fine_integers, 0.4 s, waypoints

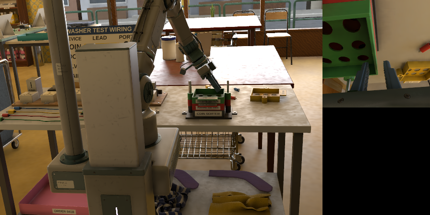R 590 -254 97, -2 -54 -84, 100 -3 -1, 26. Camera -1064 -281 560, 94 16 -31, 15 -99 -6
59011,-25360,9687,19315,18770,-5734,2637

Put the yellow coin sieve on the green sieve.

63679,-29990,11959,15209,21753,-4389,2637
